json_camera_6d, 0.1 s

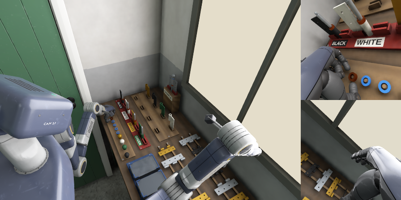R 301 201 649, 0 75 66, 83 -36 42, 96, tips 15 -12 123, 21 106 124, 4 106 125, -13 107 122, -28 104 102. L -260 123 1205, 2 72 69, -37 65 -66, 17, tips 17 -25 106, 17 -69 108, 6 -44 74, -10 -40 66, -21 -39 60. Base. Camera 1749, 0 -75 -66
{"right": {"position": [0.301, 0.201, 0.649], "rotation": [-0.553, -0.548, 0.628, 0.833, -0.363, 0.417], "gripper": 0.096, "thumb": [0.015, -0.012, 0.123], "index": [0.021, 0.106, 0.124], "middle": [0.004, 0.106, 0.125], "ring": [-0.013, 0.107, 0.122], "little": [-0.028, 0.104, 0.102]}, "left": {"position": [-0.260, 0.123, 1.205], "rotation": [0.931, 0.239, -0.277, -0.365, 0.652, -0.664], "gripper": 0.017, "thumb": [0.017, -0.025, 0.106], "index": [0.017, -0.069, 0.108], "middle": [0.006, -0.044, 0.074], "ring": [-0.010, -0.040, 0.066], "little": [-0.021, -0.039, 0.060]}, "base": [0.000, 0.000, 0.000]}

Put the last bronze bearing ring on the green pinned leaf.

{"right": {"position": [0.301, 0.201, 0.649], "rotation": [-0.553, -0.548, 0.627, 0.833, -0.364, 0.417], "gripper": 0.096, "thumb": [0.015, -0.012, 0.123], "index": [0.021, 0.106, 0.124], "middle": [0.004, 0.106, 0.125], "ring": [-0.013, 0.107, 0.122], "little": [-0.028, 0.104, 0.102]}, "left": {"position": [-0.260, 0.128, 1.211], "rotation": [0.931, 0.239, -0.277, -0.365, 0.653, -0.664], "gripper": 0.017, "thumb": [0.017, -0.024, 0.106], "index": [0.017, -0.069, 0.108], "middle": [0.006, -0.044, 0.074], "ring": [-0.010, -0.040, 0.065], "little": [-0.021, -0.039, 0.059]}, "base": [0.000, 0.000, 0.000]}
